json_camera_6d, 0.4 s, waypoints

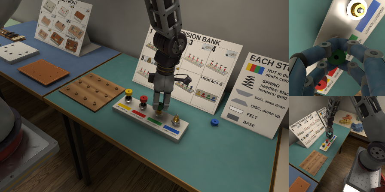R 58 36 751, -7 79 61, -6 61 -79, 0, tips 20 -2 143, 18 5 146, -18 6 145, -18 -6 146. Base. Camera 575, 6 -78 -62
{"arm": {"position": [0.058, 0.036, 0.751], "rotation": [0.996, 0.094, -0.008, -0.064, 0.610, -0.790], "gripper": 0.000, "thumb": [0.020, -0.002, 0.143], "index": [0.018, 0.005, 0.146], "middle": [-0.018, 0.006, 0.145], "ring": [-0.018, -0.006, 0.146]}, "base": [0.000, 0.000, 0.000]}

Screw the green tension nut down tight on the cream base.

{"arm": {"position": [0.059, 0.035, 0.752], "rotation": [0.750, 0.448, -0.486, -0.658, 0.431, -0.618], "gripper": 0.015, "thumb": [0.019, -0.017, 0.147], "index": [0.018, 0.017, 0.146], "middle": [-0.018, 0.017, 0.147], "ring": [-0.018, -0.017, 0.146]}, "base": [0.000, 0.000, 0.000]}
